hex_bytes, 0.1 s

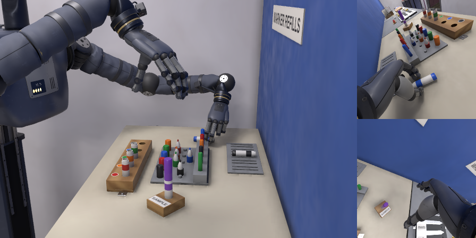R -45 194 820, 0 100 0, 92 0 -39, 96, tips 15 -12 123, 21 106 124, 4 106 125, -13 107 122, -28 104 102. L 111 497 1321, -19 98 3, 16 0 99, 29, tips 15 -24 124, 24 -69 125, 6 -69 126, -10 -40 66, -22 -39 59. Base. Camera 517, 0 31 95, 100 1 0

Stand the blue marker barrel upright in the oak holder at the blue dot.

8008008008008008000008008008008008008008008008008008008008008008007FD7FD7F77F98717FFB00800800800800800800800800800800800800800800800800800800
